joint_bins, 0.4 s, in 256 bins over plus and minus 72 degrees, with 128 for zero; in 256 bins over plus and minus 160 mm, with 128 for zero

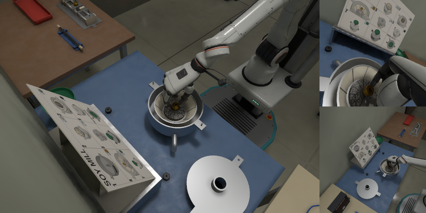R joints 6 2 116 -27 32 20, 624 -74 130, 0 0 -100, 94 -35 0, 14, tips 20 42 175, 22 93 177, 10 63 99, -14 59 88, -31 58 80. Torso joints 344. Base. Camera 1032 284 888, -37 -42 -83, -78 62 4

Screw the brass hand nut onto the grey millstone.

128 128 128 128 128 128 3 114 137 128 143 120 128 128 128 128 128 128 128 128 128 128 128 128 128 128
